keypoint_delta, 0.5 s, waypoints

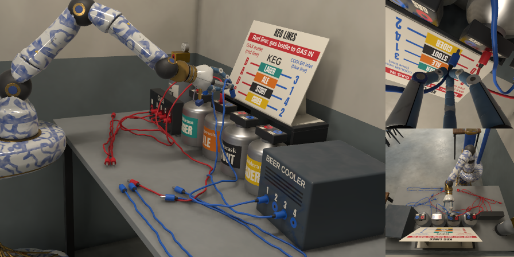R 149 430 1704, 85 29 45, -45 -6 89, 3, tips 0 -14 148, 5 4 148, -6 4 147. Base. Camera 1478, 2 33 94, 100 -6 0

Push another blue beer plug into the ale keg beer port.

R500500500498500504502500496t500507497i493495496m505497498 B500500500
